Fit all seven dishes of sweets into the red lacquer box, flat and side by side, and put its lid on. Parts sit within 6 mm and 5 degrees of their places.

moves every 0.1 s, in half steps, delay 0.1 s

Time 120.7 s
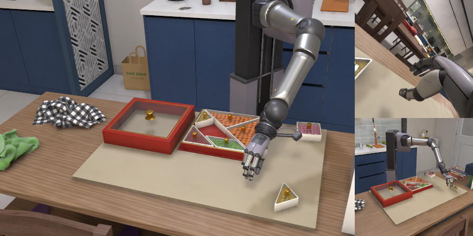C531 R549689481479594474443466425043t512511604i520567605m505567605r492534555e604615564

R609508473496508502500
R565504487
R530500495
hold
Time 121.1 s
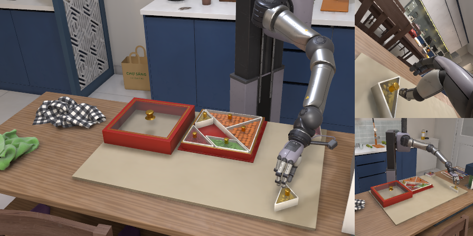C531 R569690474476593473439464429043t512511604i520567605m505567605r492534555e613631571

hold
hold
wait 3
R498496506
hold
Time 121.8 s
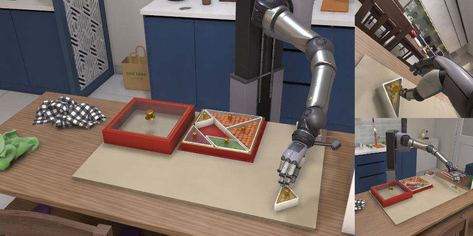C531 R570690474476593472439464429043t512511604i520567605m505567605r492534555e613632571

hold
hold
hold
Re498490496
Re498482496
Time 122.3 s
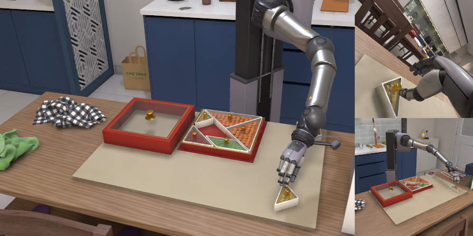C531 R570690474476593472439464429043t512511604i520567605m505567605r492534555e614631571

Re494476490
Re492472490
Re492474492
R500496502498500500500e490472490
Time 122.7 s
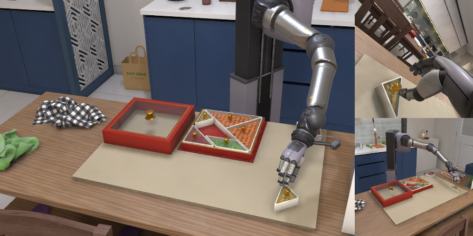C531 R570690474476593472439463429043t512511604i520567605m505567605r492534555e613628570

Re490472492
hold
Re487478487
Re486478489
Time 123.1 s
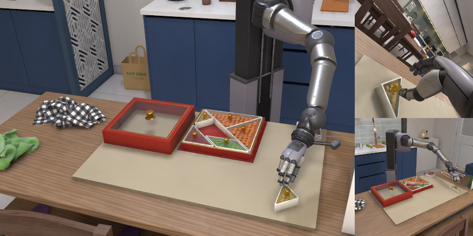C531 R570690474476593472439463430043t512511604i520567605m505567605r492534555e612624569

hold
hold
hold
hold
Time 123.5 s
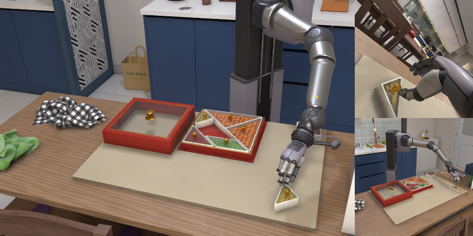C531 R570690474476593472439463430043t512511604i520567605m505567605r492534555e610621567

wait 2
R500506502508500492500t500505500i500495500m500495500
R498516502519500485500
R498528500527500477500i500495500
R498534498529500473500t500504500i500495500m500495500
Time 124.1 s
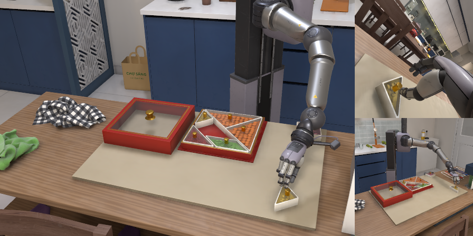C531 R570691475479594475438467429037t512514604i520564605m505564605r492534555e608620566

R500534498527500475500t500504500i500495500m500495500
R500528498521500481500t500504500i500495500
R500518500515500487500t500504500i500495500m501495500
R498512502t500504500i500495500m501495500
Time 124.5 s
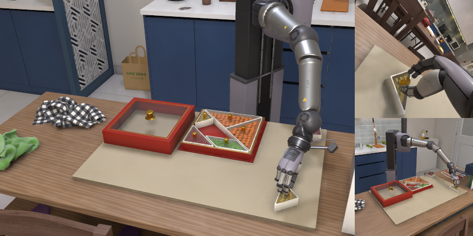C531 R570697474491599490435486425027t512519604i520558605m505558605r492534555e595618562

Rt500504500i500495500m500495500
Rt500504500i500495500m500495500
Rt500504500i500495500m500495500
Rt500504500i500495500m500495500
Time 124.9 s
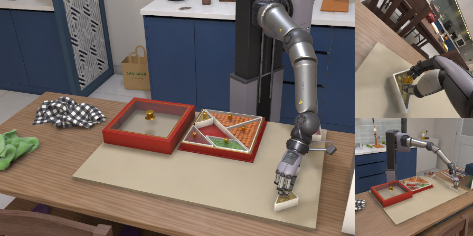C531 R570699474494600493435491425017t513523604i520552605m505553605r492534555e592620561

Rt500505500i500495500m500495500
Rt500505500i500495500m500495500
Rt500500499i500499500m500495500
Rt500503499i499498499m500499499
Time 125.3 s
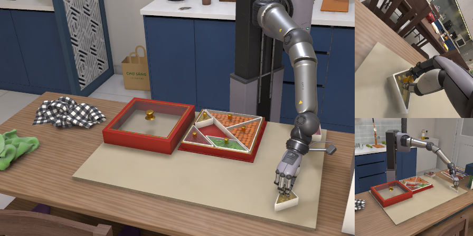C531 R570699474494600493435491425009t512526605i520548606m505547606r492534555e592620561

Rt501508498i499496498m500498498r500500499
Rt501511497i499495498r500500497
Rt501508498i500496499
Ri499496499
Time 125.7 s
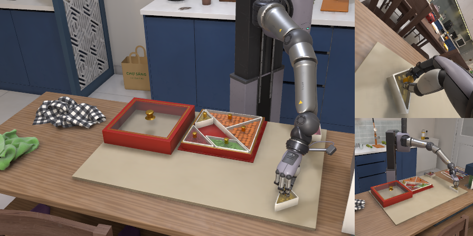C531 R570699474494600493435491425008t512527604i520547605m506547605r492534555e592620561

R502496502m499497499r500500498
Rr500500498
Rr500500498
Rt501507498i499495498r500500498
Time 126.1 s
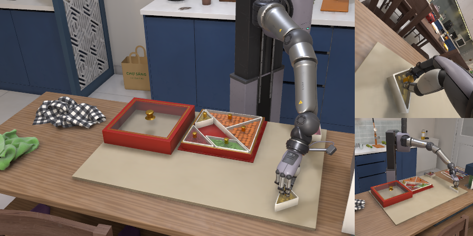C531 R570699474494600493435491425008t512527604i520548606m505547605r492534552e592620561

Rr500501498
Rt501508498
hold
Rr500501499
R502488504
R500474506500498500500r500501499
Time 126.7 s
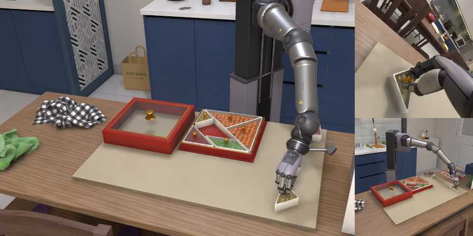C531 R570699474494600493435491425007t512527604i520548605m505546605r492535549e592620561

R495450516500492500500m500497499
R485428533500482500500i499495498m500497498r500500499e504388506
R471414561500468500500t501509497m500496498r500500499
R460416588500452500500
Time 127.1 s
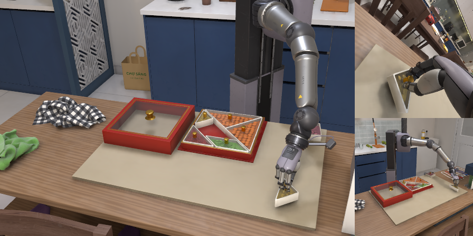C531 R569693476494600493437491423007t512527604i520547605m505546605r492536548e593612561

R451434612500440500500
R444460626502434500500
R442482632502432498500
R442494632502430498500
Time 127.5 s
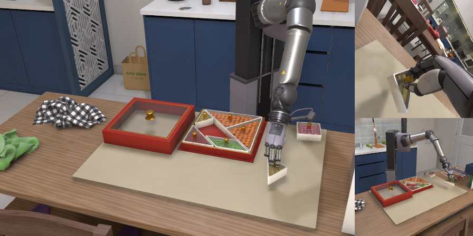C531 R562682490496600491462490408007t512527604i520547605m505546605r492536547e591589566

R442500632502430498500
R444500630500430498500e421466517
R446500630500430498500
R446500630500430498500
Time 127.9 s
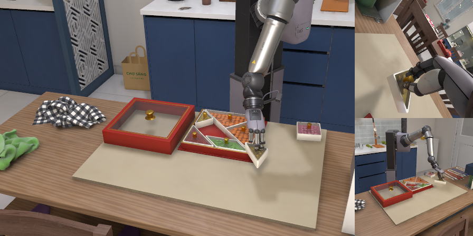C531 R552681510499600491498491400007t512527604i520547605m505546605r492536547e580580569

R444498628502430498500
R442498628502430498500
R442500628502430500500
R442500628500430500500
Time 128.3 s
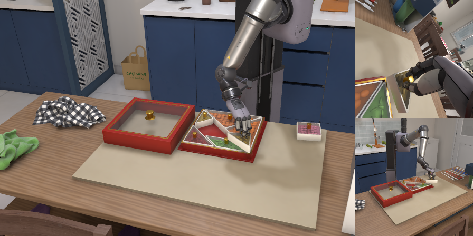C531 R543681529503600492536491407007t512527604i520547605m505546605r492536547e569579571

R443508624500432500500
R445522618500434500500
R452534602502442500500
R463540578502456500500
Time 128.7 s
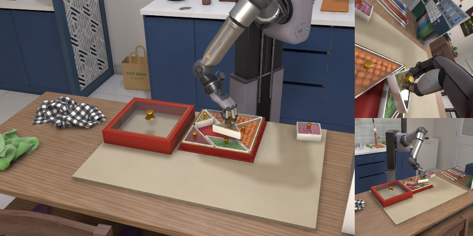C531 R534683549506600493567491426007t512527604i520547605m505546605r492536547e559583570

R478534551502472500500
R489520528
R497508512500494500500
hold
